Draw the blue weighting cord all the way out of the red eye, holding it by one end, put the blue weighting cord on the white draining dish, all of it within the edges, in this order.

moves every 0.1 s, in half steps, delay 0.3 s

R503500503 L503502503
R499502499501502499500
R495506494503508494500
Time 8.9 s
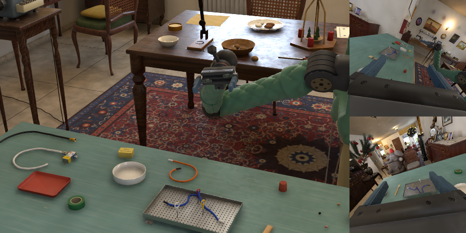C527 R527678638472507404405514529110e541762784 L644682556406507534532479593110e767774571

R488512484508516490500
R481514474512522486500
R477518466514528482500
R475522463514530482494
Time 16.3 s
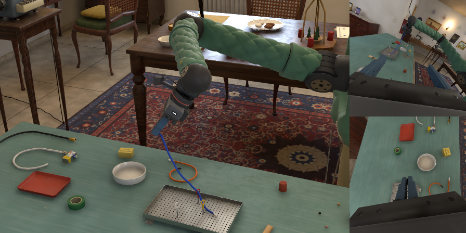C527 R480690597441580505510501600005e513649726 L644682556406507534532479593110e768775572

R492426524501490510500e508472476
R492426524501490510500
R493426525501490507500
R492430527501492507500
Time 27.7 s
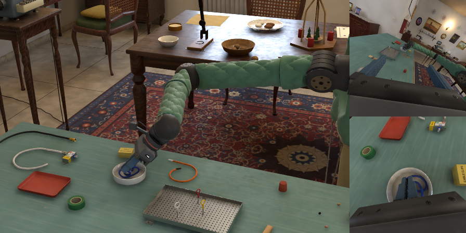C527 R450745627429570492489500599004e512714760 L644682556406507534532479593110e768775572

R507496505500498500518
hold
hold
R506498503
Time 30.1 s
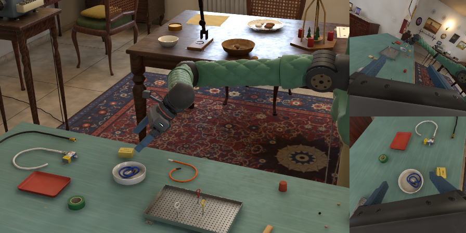C527 R463718629429570492489500599110e512710759 L644682556406507534532479593110e768775572

hold
hold
hold
hold
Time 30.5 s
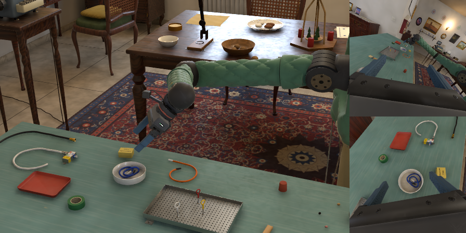C527 R463718629429570492489500599110e512710759 L644682556406507534532479593110e768775572

done
